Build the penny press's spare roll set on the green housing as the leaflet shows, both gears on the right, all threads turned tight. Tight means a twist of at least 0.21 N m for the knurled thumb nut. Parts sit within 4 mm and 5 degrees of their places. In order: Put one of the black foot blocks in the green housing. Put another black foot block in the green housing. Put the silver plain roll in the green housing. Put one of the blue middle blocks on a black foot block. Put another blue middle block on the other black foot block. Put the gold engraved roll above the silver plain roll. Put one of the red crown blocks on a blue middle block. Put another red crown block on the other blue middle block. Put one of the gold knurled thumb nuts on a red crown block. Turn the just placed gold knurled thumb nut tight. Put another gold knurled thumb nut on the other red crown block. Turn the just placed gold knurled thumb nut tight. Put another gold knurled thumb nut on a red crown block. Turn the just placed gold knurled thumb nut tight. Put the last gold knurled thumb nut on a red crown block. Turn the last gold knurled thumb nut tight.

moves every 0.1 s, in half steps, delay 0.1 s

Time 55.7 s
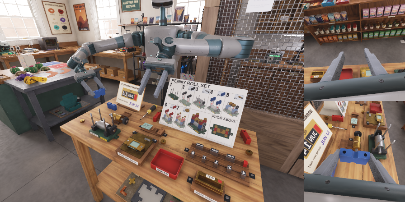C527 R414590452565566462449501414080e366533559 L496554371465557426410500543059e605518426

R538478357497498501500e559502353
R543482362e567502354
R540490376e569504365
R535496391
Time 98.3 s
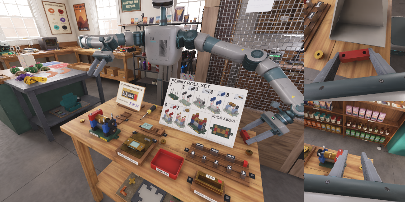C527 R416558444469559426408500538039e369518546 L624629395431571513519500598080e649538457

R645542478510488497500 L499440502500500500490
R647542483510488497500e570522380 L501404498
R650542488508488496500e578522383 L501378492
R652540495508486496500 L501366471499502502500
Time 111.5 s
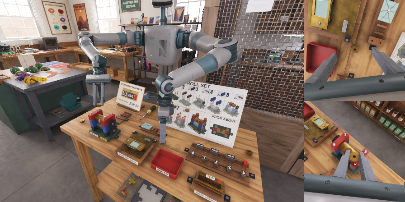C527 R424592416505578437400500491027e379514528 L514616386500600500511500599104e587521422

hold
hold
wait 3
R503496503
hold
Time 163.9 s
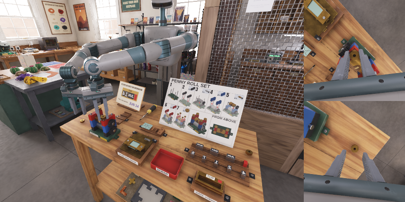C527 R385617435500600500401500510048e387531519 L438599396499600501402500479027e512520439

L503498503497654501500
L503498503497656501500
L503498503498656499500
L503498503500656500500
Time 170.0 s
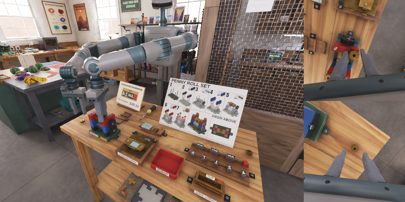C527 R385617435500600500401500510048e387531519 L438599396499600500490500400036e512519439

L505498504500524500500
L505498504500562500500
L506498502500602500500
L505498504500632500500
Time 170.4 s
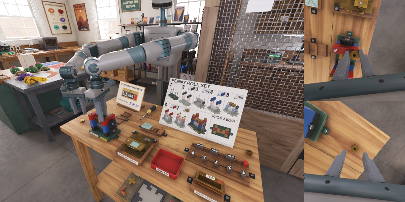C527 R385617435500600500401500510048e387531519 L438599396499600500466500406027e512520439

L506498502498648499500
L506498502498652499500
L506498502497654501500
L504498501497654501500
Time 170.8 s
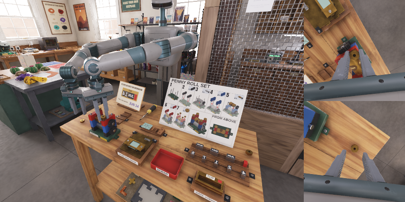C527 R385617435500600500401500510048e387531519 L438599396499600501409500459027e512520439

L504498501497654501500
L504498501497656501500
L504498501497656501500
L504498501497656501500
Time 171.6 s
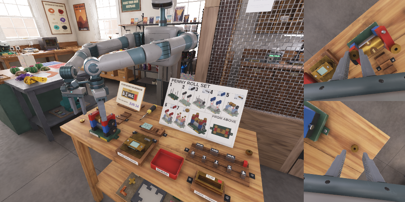C527 R385617435500600500401500510048e387531519 L438599396500600500468500595027e512521439

L503498503498656499500
L503498503497656501500
L503498503497656501500
L503498503497654501500
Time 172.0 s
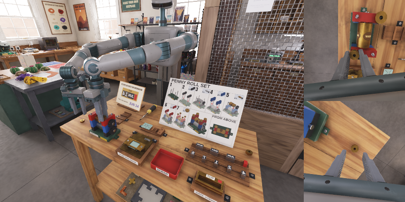C527 R385617435500600500401500510048e387531519 L438599396500600500549500587027e512522439

L503498503497654501500
L503498503497654501500
L503498503497656501500
L503498503497656501500
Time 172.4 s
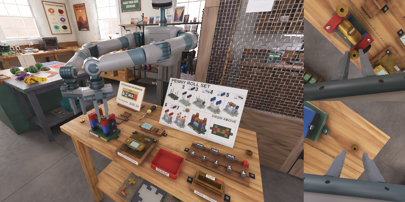C527 R385617435500600500401500510048e387531519 L438599396500600500597500522027e512522439

L503498503497656501500
L503498503499654502500
L503498503500646500500
L505498504500608500500
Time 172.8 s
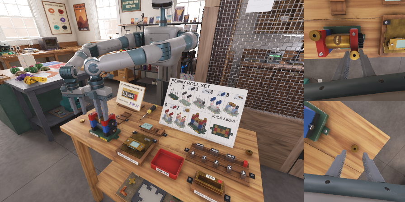C527 R385617435500600500401500510048e387531519 L438599396499600500582500443027e512522439

L505498504500564500500
hold
hold
hold
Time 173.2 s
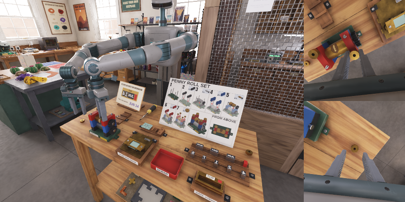C527 R385617435500600500401500510048e387531519 L438600396499600500563500423027e512522439

hold
L505498504500492500510
L505498504500476500509
L505498504500438500500
L503498503499398502500
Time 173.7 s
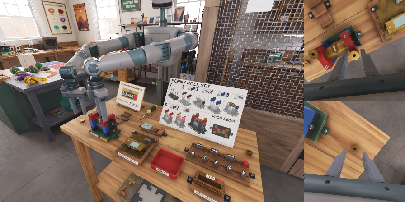C527 R385617435500600500401500510048e387531519 L438600396499600500568500427036e512522439

L504498501499368502500
L506496502500354500500
L506496502502348501500
L505496504502346501500e485498512
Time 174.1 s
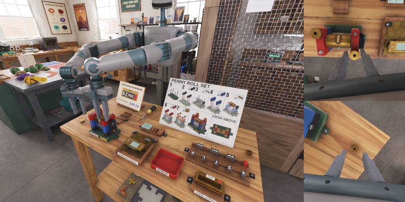C527 R385617435500600500401500510048e387531519 L438600396499600500599500486036e512522439

L505498504502344501500
L505498504500344500500
L505498504500346500500
L503498503500346500500
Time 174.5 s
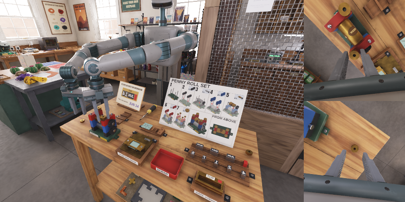C527 R385617435500600500401500510048e387531519 L438600396500600500577500564036e512521439

L503496503499346502500
L503496503499346502500
L505496504499346502500
L505498504502346501500
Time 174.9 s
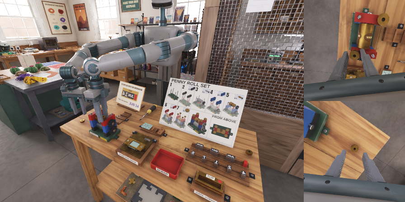C527 R385617435500600500401500510048e387531519 L438600396500600500504500600036e512521439

L505498504502344501500
L505498504502344501500
L505498504500344500500
L505498504500346500500
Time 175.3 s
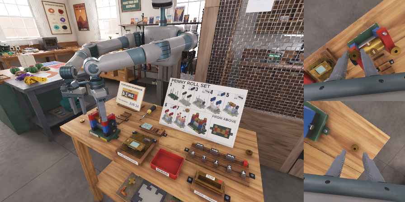C527 R385617435500600500401500510048e387531519 L438600396500600501437499577036e512521439

L503496503500346500500
L503498503500346500500
L503496503499346502500
L505498504499346502500
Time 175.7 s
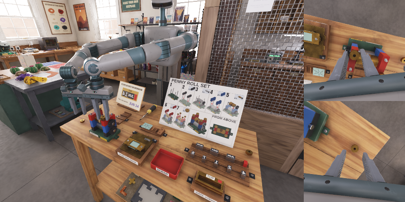C527 R385617435500600500401500510048e387531519 L438600396500600500400500495036e512521439

L506498502500344500500
L506498502502344501500
L506498502502344501500
L505498504502354501500e490500509
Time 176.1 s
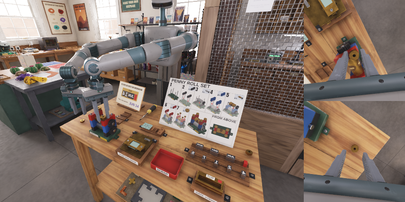C527 R385617435500600500401500510048e387531519 L438600396499600500437500422036e512520439

L505498504500392500500
hold
L505496504500474500500
hold
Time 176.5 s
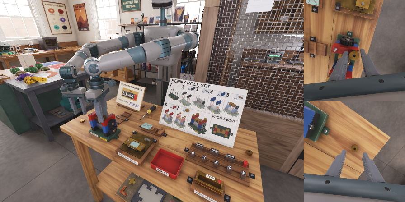C527 R385617435500600500401500510048e387531519 L438600396499600500488500401036e512519439

hold
hold
L503498503500508500464
L503498503500522500500
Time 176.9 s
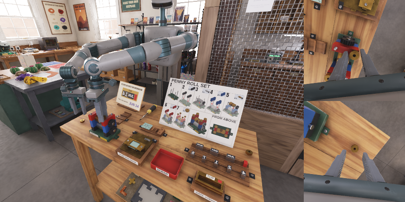C527 R385617435500600500401500510048e387531519 L438600396499600500490500401027e512519439

L503498503499562502500
L503498503499602502500
L503498503497634501500
L503498503498648499500
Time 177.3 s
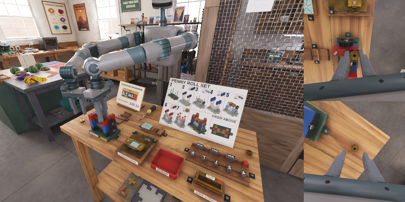C527 R385617435500600500401500510048e387531519 L438600396499600500457500410027e512520439

L503498503497652501500
L503498503497654501500
L503498503497654501500
L503498503497654501500
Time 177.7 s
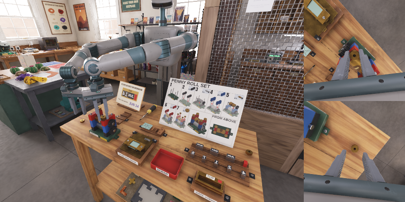C527 R385617435500600500401500510048e387531519 L438600396500600501402500479027e512520439

L503498503497654501500
L503498503497656501500
L503498503499656502500
L503498503500656500500
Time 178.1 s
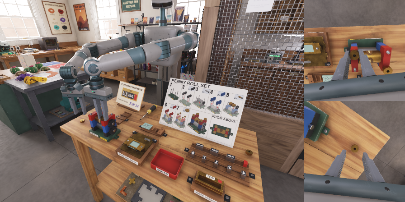C527 R385617435500600500401500510048e387531519 L438600396500600500419500559027e512521439

L505498504500654500500
L505498504500654500500
L505498504500654500500
L505498504498654499500
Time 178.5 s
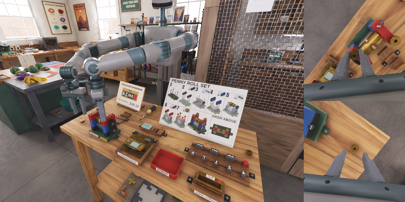C527 R385617435500600500401500510048e387531519 L438600396500600500489500599027e512521439

L505498504497656501500
L504498501497656501500
L504498501497656501500
L504498501498654499500
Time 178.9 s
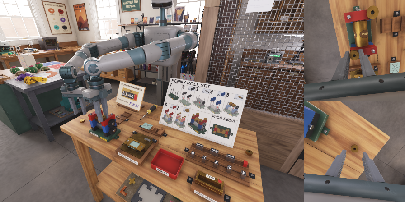C527 R385617435500600500401500510048e387531519 L438600396500600500566500575027e512522439

L503498503497654501500
L503498503497654501500
L503498503497656501500
L504498501497656501500
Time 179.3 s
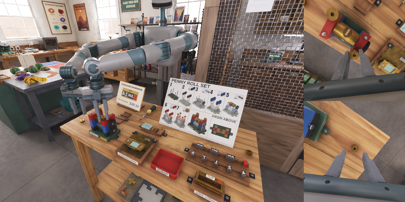C527 R385617435500600500401500510048e387531519 L438600396500600500600500502027e512522439

L503498503497656501500
L503498503499646502500
L503498503499608502500
hold
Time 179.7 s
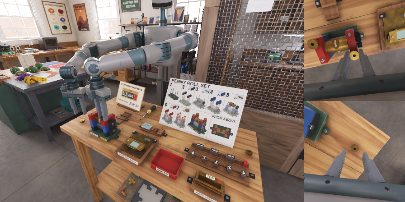C527 R385617435500600500401500510048e387531519 L438600396499600500572500431027e513522439

L503498503500526500500
hold
hold
hold
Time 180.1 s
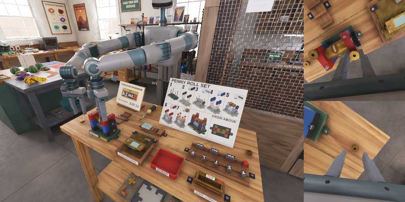C527 R386617435500600500401500510048e387531519 L438600396499600500564500423027e512522439

L503498503500492500510
L504498501500478500509
L505498504500438500500
L505498504500398500500
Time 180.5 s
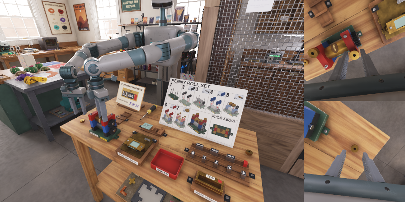C527 R385617435500600500401500510048e387531519 L438600396499600500571500430036e512522439

L505498504499368502500
L506496502499354502500
L506498502501348503500
L506498502502346501500
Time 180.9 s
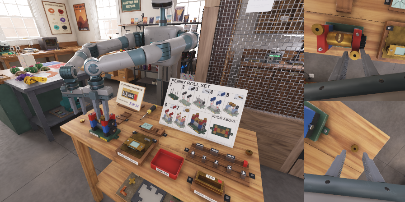C527 R385617435500600500401500510048e387531519 L438600396499600499600501496036e513522439

L505498504502344501500
L505498504502346501500
L504496506500346500500
L505496504500346500500
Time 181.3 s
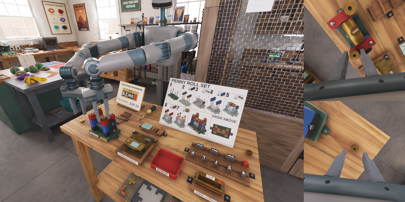C527 R385617435500600500401500510048e387531519 L438600396500600500570500571036e512522439

L505496504500344500500e483498511
L505498504502344501500
L503498503499346502500
L503498503499346502500
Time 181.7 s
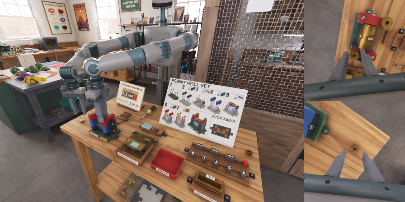C527 R385617435500600500401500510048e387531519 L438600396500600500494500600036e512521439

L503496503499346502500
L505496504502346501500
L505496504502346501500
L505498504502344501500
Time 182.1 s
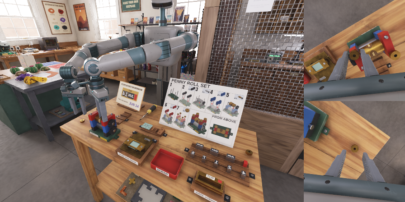C527 R385617435500600500401500510048e387531519 L438600396499600501422499563036e512521439

L503498503500344500500
L504498501500344500500
L506498502500346500500
L505498504500346500500
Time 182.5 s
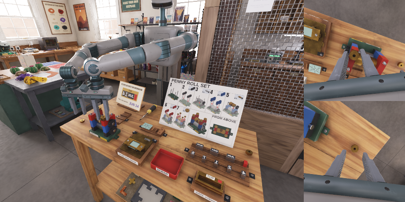C527 R385617435500600500401500510048e387531519 L438600396499600500401499484036e512521439

L505498504500346500500
L505498504502346501500
L505498504502346501500
L505498504502352501500
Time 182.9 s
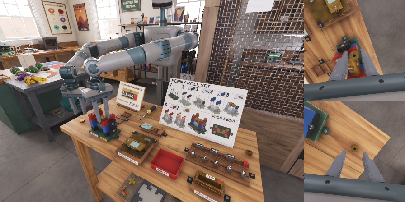C527 R385617435500600500401500510048e387531519 L438600396499600500445500416036e512520439

L505496504500392500500
L505496504500436500500
hold
hold
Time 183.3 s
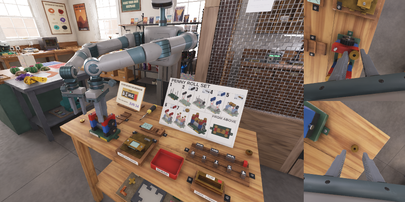C527 R385617435500600500401500510048e387531519 L438600396499600500489500401036e512520439

hold
hold
L505498504500504500484
L505498504500514500500
L505498504500552500500
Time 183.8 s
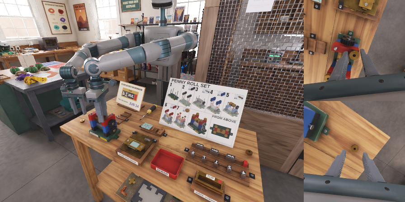C527 R385617435500600500401500510048e387531519 L438600396499600500490500401027e512520439

L505498504497594501500
L505498504497630501500
L505498504497646501490
L506498502498652499500
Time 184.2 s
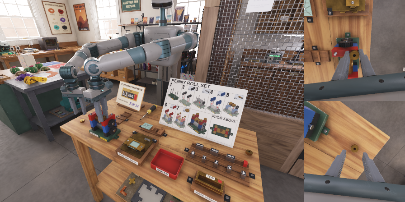C527 R385617435500600500401500510048e387531519 L438600396499600500444500417027e512520439

L504498501498654499500
L504498501497654501500
L504498501497654501500
L504498501497654501500
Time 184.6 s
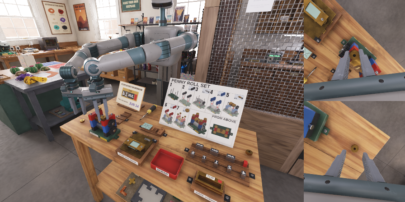C527 R385617435500600500401500510048e387531519 L438600396499600501401500485027e512521439

L504498501497656501500
L504498501497656501500
L504498501499656502500
L504498501499654502500
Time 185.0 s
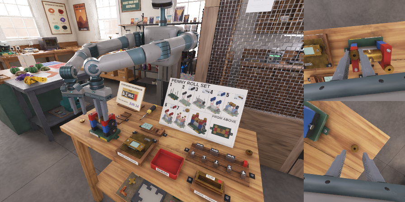C527 R385617435500600500401500510048e387531519 L438600396500600500422500563027e512522439

L504498501499654502500
L503498503497654501500
L503498503497650501500
L503498503499630502500
